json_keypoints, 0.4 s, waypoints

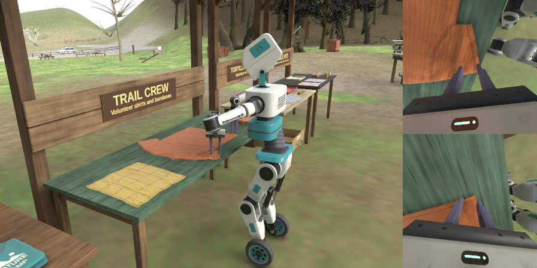R 393 -261 841, 0 0 -100, -89 45 0, 41. L 303 247 843, 1 0 -100, -90 -43 -1, 43. Base. Camera -664 2060 1654, 48 -82 -31, -86 -50 -2
{"right": {"points": [393.6, -261.6, 961.3, 420.6, -275.2, 841.2, 366.0, -247.4, 841.4]}, "left": {"points": [302.0, 246.7, 962.6, 274.4, 233.4, 842.5, 331.0, 260.2, 842.8]}, "base": [0.0, 0.0, 0.000]}

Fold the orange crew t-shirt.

{"right": {"points": [394.1, -263.8, 961.3, 421.5, -269.9, 841.3, 366.4, -258.4, 841.4]}, "left": {"points": [300.3, 248.2, 963.1, 272.5, 244.1, 842.9, 329.3, 254.2, 843.3]}, "base": [-0.1, 0.0, 0.000]}
